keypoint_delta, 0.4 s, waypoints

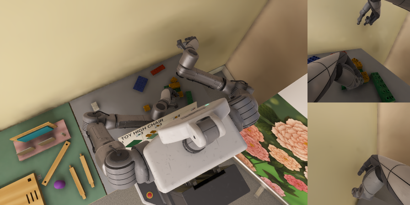R 206 1133 759, -41 73 55, 80 1 60, 26, tips 14 21 134, 16 80 135, 7 47 80, -11 43 71. L 188 1295 491, 65 74 17, 22 2 -97, 0, tips 17 -42 134, 19 -55 136, 7 -47 74, -11 -45 66. Base. Camera 1335, 3 94 33, 100 -4 0

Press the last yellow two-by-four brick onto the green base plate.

R500500500504500503496500498t500500500i500500500m500500500r500500500 L499510499t501497499i500503499m500500501r500500500 B500500500
